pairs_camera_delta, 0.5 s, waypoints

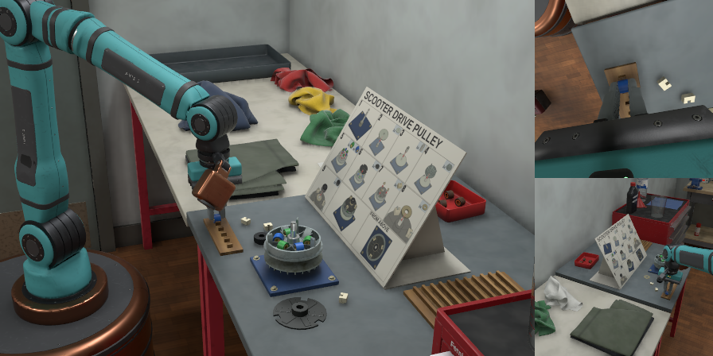R -114 77 1637, 1 91 42, 95 -13 27, 15. Base. Camera 786, -1 -91 -42

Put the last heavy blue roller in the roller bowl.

position x=+18 y=-55 z=-46 rotation rx=-0.3 ry=+4.9 rz=+3.6 grip=-15 | base forward=+0 left=+0 turn_left=+0.0
